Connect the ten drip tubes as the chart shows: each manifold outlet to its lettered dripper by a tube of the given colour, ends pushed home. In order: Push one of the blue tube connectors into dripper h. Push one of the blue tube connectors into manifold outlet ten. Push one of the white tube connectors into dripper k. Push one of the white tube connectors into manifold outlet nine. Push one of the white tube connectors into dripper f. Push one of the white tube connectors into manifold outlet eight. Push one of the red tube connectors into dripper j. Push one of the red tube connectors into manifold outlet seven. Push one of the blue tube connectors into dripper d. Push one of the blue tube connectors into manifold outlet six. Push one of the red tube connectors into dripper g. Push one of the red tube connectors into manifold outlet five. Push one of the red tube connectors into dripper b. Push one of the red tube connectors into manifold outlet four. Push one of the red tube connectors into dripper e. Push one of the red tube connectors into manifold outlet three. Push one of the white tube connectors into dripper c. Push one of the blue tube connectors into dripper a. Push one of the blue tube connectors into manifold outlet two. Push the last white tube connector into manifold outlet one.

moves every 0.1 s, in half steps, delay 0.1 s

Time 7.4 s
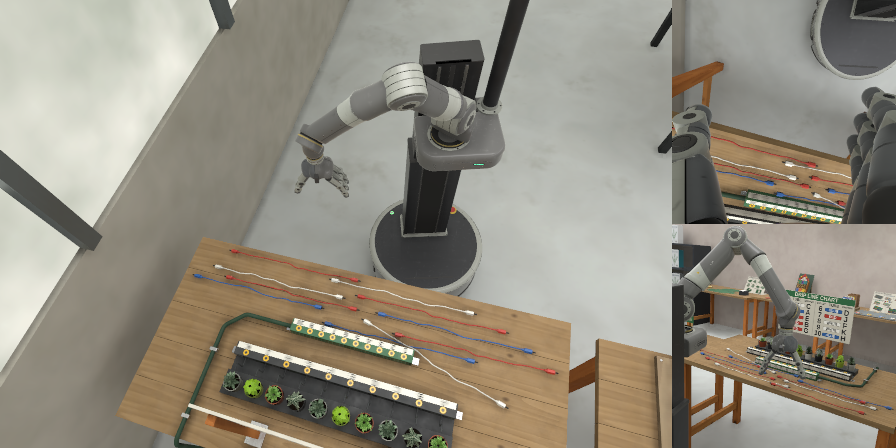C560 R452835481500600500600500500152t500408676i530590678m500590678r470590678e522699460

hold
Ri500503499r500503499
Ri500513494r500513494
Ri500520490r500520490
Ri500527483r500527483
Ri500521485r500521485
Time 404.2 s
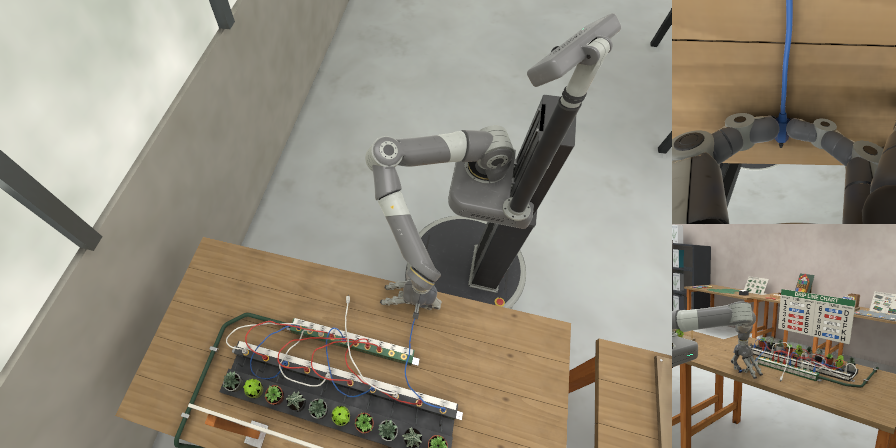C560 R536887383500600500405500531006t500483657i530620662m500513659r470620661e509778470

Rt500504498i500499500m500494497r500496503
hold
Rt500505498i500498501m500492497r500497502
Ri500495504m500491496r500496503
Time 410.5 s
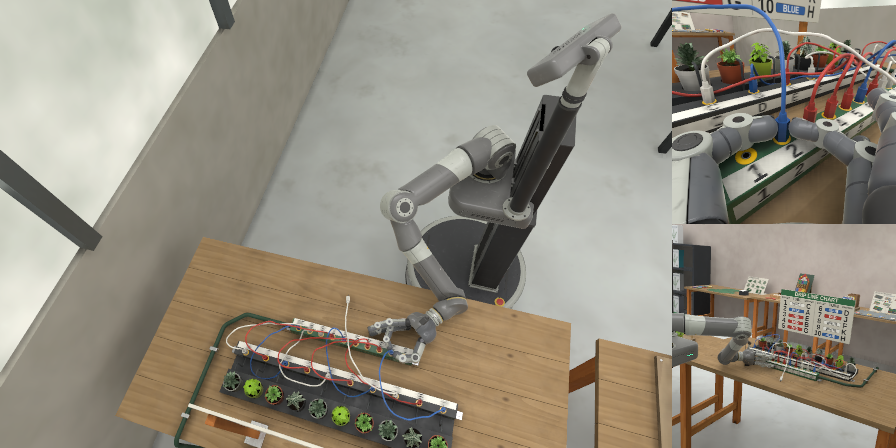C560 R509873337419506441441500581015t500479658i530596675m500517661r470597676e520804437

Rt500496500i500520488m500504500r500522486
Rt500499500i500518488r500519487
R504498502t500501500i500512491r500512490
R508494506i500508493m500500499r500507494
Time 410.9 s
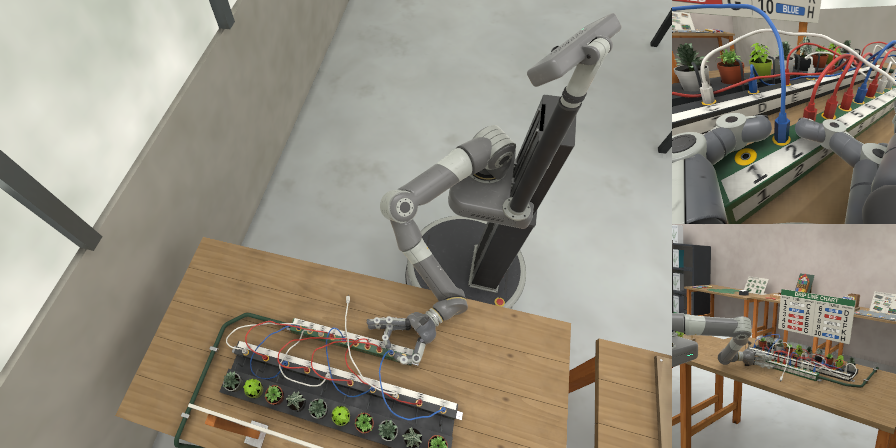C560 R509873337419506441441500581023t500475658i530620661m500522661r470621660e520804438

R514486512502500498500i500504496r500503497
R523474517508500496500r500503497
R525464521516500489500i500502499
R521458527521500481500
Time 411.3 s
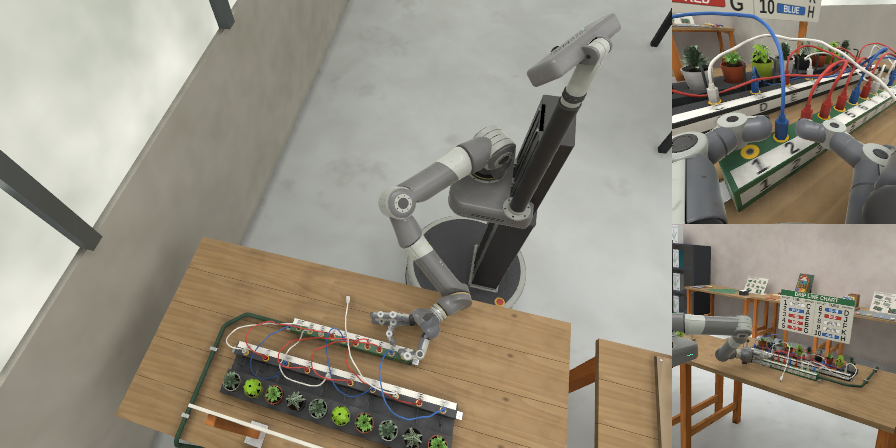C560 R513869340420511442441498581022t500476658i530624657m500521660r470619662e519802439

R505458534529498475500r500503497
R487466540537496471500r500503497
R470480545541496467500r500503497
R454494552541494465500
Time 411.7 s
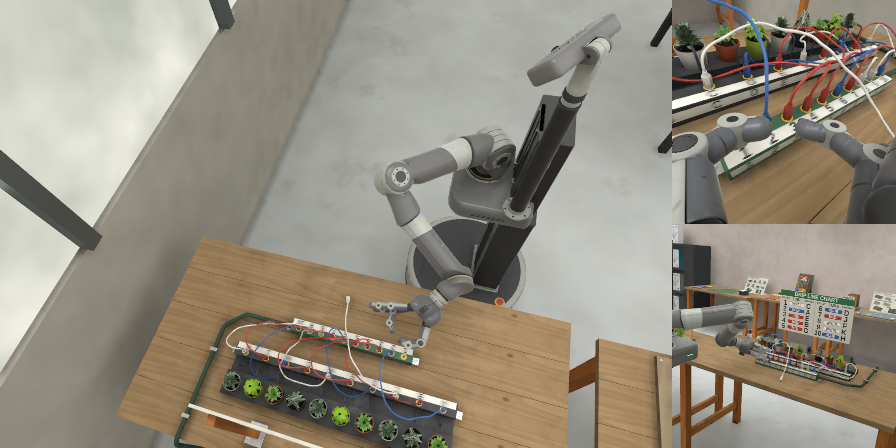C560 R511862349427544448438489578022t500476658i530625657m500521660r470616664e515775452

R444500556541492465500t500501499m500498499r500508493
R440504556541490465500t500503498i500498502m500495498r500506495
R444504552539488467500t500501500i500499500m500499500r500508493
R448502546535484471500t500503499i500498502m500497499r500504497
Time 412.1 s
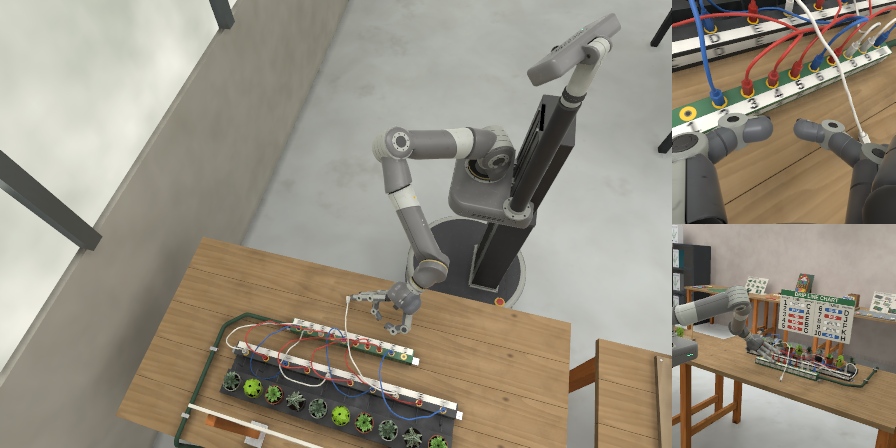C560 R499864362445574461429483569018t500478657i530623658m500519659r470619662e516759469

R451502542531482475500t500500501i500502498m500502502r500505496
R453504540529480477500m500502501r500504496e497498534
R455504538531478479500e481530535
R453506540531472479500r500503497e467560539
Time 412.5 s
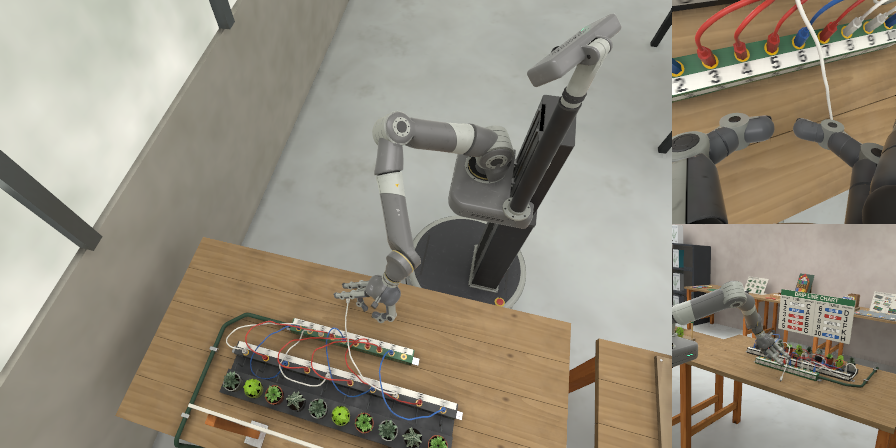C560 R490865370461588472419482555019t500478658i530622659m500520660r470622659e516756475

R449508544531468479500r500505496e471560531
R450510546531464477500e478556513
R451508544529462475500r500503497e482552499
R455514542525466477500e486548488
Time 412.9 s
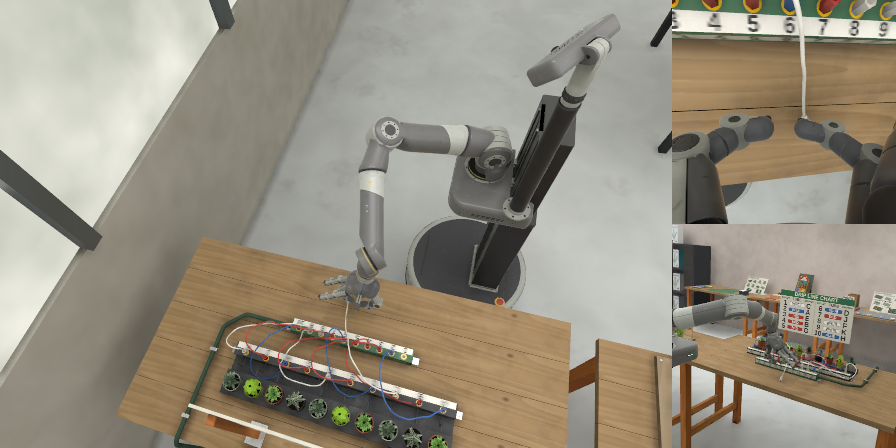C560 R479867381485598488404489525020t500478658i530623659m500521660r470625657e509771482

R461522535521470479500
R471530527517478483500
R479532519512484490500
R488530510506492496500
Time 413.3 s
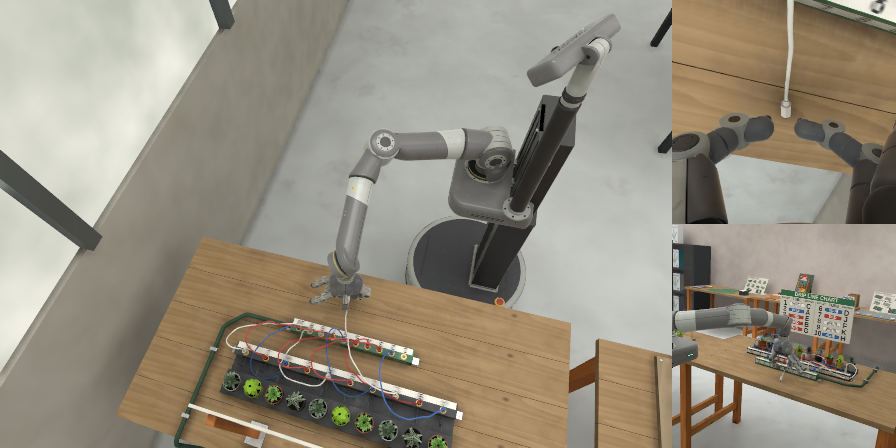C560 R473872387499600498400499508020t500478658i530623659m500521660r470625656e508779478

R496524504
R500514500
R500506500500500500500
hold
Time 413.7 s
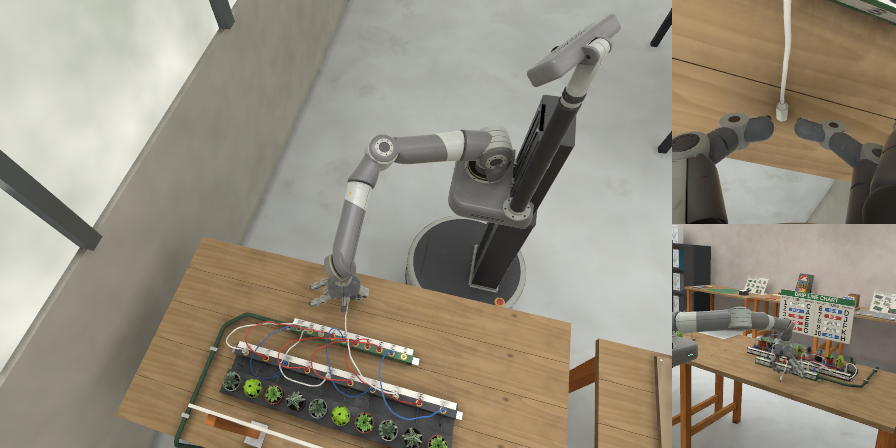C560 R472876387500600500400500505020t500478658i530623659m500521660r470625656e507783477

hold
R500498500494500500500
R500496502488498502500
R500494504478498503500
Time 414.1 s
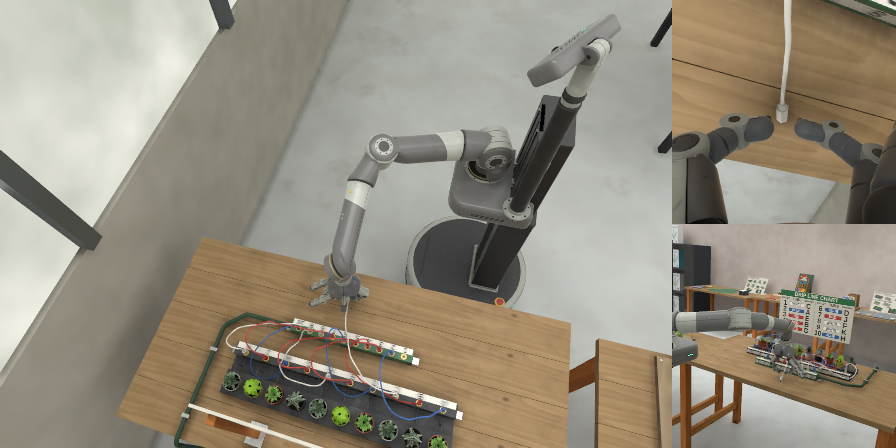C560 R471876387500600496400500505020t500478658i530623659m500521660r470625656e507783480

R502494502468498501500
R500492504458498503500
R500490504452498504500e502554618
R500490502456498504500
